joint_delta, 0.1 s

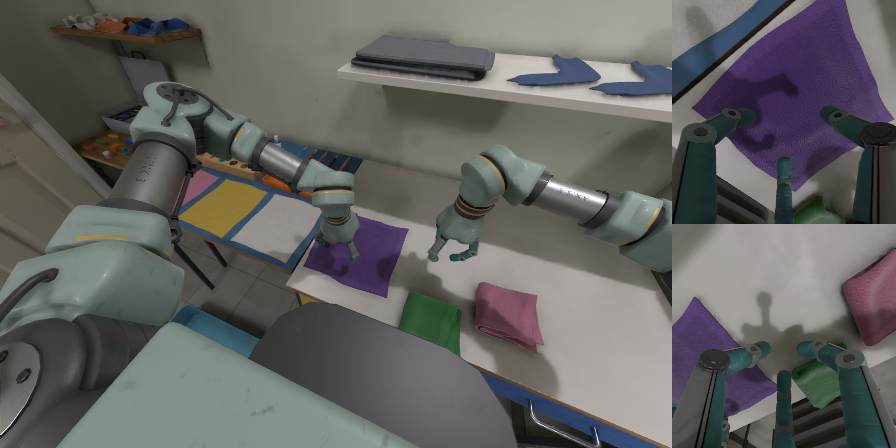R joints 87 27 -90 98 -128 109 13, 499 -99 853, 0 -1 -100, -91 -40 1, 36, tips 0 -26 146, 22 13 146, -22 13 146. L joints 101 36 -118 123 -131 77 62, 457 153 817, 23 -2 -97, 96 -14 23, 80, tips 0 54 147, 39 -23 147, -38 -22 147. Torso joints 288. Base. Head 22 48. Camera 99 30 1321, 62 25 -75, 37 -93 0

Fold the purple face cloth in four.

R501478493466504486460502t500499500i501501500m500501500 L507503495450561475390481t500491500i489506500m510506500 B500500500 E499500
